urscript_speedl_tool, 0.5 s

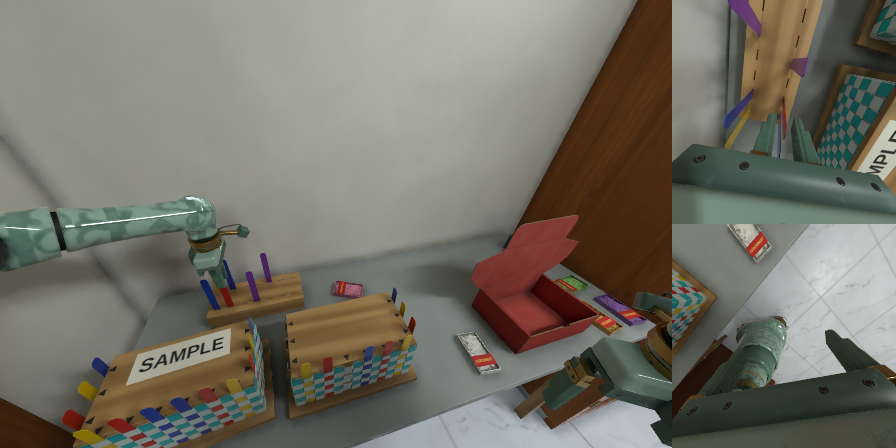R 357 371 109, 0 100 0, 95 0 -30, 110. L -312 463 428, 0 100 0, 27 0 -96, 22. Base. Camera 1408, 0 55 84, 100 0 0

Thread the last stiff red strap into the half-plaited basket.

speedl(in_tool([0.000, 0.000, 0.000, 0.00, 0.00, 0.00]), a=5) # right
rq_move(0) # right
speedl(in_tool([0.000, 0.000, -0.010, 0.00, 0.00, 0.00]), a=5) # left
rq_move(255) # left
set_base([0.000, 0.000, 0.000])
